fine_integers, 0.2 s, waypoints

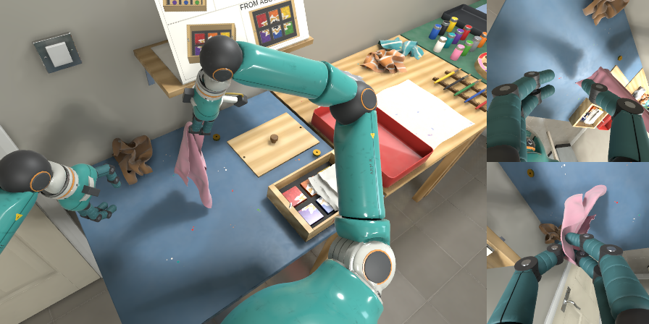R 524 -96 330, 37 8 -93, -86 42 -31, 0, tips 0 -4 145, 12 5 146, -12 1 147. L 511 135 241, 22 -40 -89, 56 -70 45, 36, tips 0 27 146, 12 -25 146, -12 -26 146. Base. Camera 31 131 862, 50 -37 -78, -56 -83 3
52376,-9570,32985,-15138,23239,-1995,0,0,-357,14535,1151,476,14595,-1151,134,14683,51123,13509,24070,25320,8572,1125,3568,0,2726,14569,1151,-2550,14647,-1152,-2555,14649,0,0,0

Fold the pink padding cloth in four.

51873,-9954,33385,-13876,23975,-1632,0,0,2078,13033,1151,-1361,13686,-1151,-1733,13609,50429,13377,23070,24259,9908,93,3581,0,2730,14493,1152,-2573,14630,-1152,-2578,14631,-7,4,2
